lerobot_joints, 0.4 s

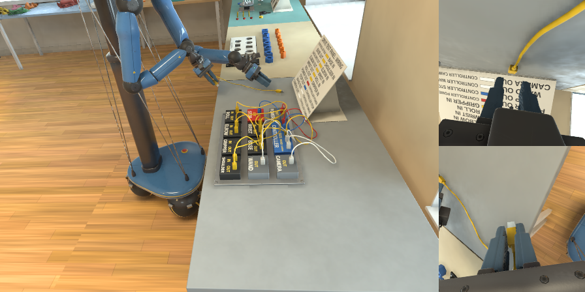R joints -31 -18 133 -13 -86 -90, 388 -88 96, 52 5 -85, -74 -47 -48, 15. L joints -27 19 73 -14 -39 -163, 672 -48 52, 78 -22 -59, 28 96 0, 26. Torso joints 697. Base. Camera 588 -1605 807, -11 79 -60, 99 7 -9
{"right_j1.pos": -31.2, "right_j2.pos": -18.4, "right_j3.pos": 133.4, "right_j4.pos": -13.3, "right_j5.pos": -86.0, "right_j6.pos": -90.3, "right_grip.pos": 16, "left_j1.pos": -27.0, "left_j2.pos": 18.8, "left_j3.pos": 73.1, "left_j4.pos": -13.9, "left_j5.pos": -39.4, "left_j6.pos": -162.8, "left_grip.pos": 27, "t1.pos": 696.8, "forward.pos": 0.0, "left.pos": 0.0, "turn_left.pos": 0.0}

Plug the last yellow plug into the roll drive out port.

{"right_j1.pos": -31.2, "right_j2.pos": -18.4, "right_j3.pos": 133.4, "right_j4.pos": -13.3, "right_j5.pos": -86.0, "right_j6.pos": -90.3, "right_grip.pos": 0, "left_j1.pos": -26.4, "left_j2.pos": 21.6, "left_j3.pos": 68.2, "left_j4.pos": -13.6, "left_j5.pos": -37.1, "left_j6.pos": -163.2, "left_grip.pos": 27, "t1.pos": 696.8, "forward.pos": 0.0, "left.pos": 0.0, "turn_left.pos": 0.0}
